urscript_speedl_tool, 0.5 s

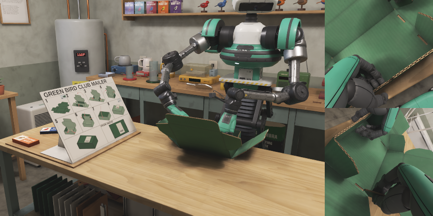R 79 469 1186, -11 97 -23, 89 0 -45, 0, tips 15 41 124, 21 52 125, 5 55 125, -13 57 122, -28 56 109. L 275 502 1232, 10 90 43, 50 -41 76, 16, tips 15 -28 124, 21 -59 125, 4 -60 122, -12 -58 121, -27 -61 109. Base. Camera 522, 0 28 96, 100 0 0

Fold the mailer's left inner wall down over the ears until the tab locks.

speedl(in_tool([0.026, 0.012, 0.005, -0.02, -0.50, 0.00]), a=5) # right
rq_move(255) # right
set_thumb([0.000, 0.000, 0.000]) # right
set_index([0.000, 0.000, 0.000]) # right
set_middle([0.000, 0.000, 0.000]) # right
set_ring([0.000, 0.000, 0.000]) # right
set_little([0.000, 0.000, 0.000]) # right
speedl(in_tool([0.001, 0.002, 0.000, 0.07, 0.00, 0.01]), a=5) # left
rq_move(203) # left
set_thumb([0.000, 0.000, 0.000]) # left
set_index([0.000, 0.000, 0.000]) # left
set_middle([0.000, 0.000, 0.000]) # left
set_ring([0.000, 0.000, 0.000]) # left
set_little([0.000, 0.000, 0.000]) # left
set_base([0.000, 0.000, 0.000])
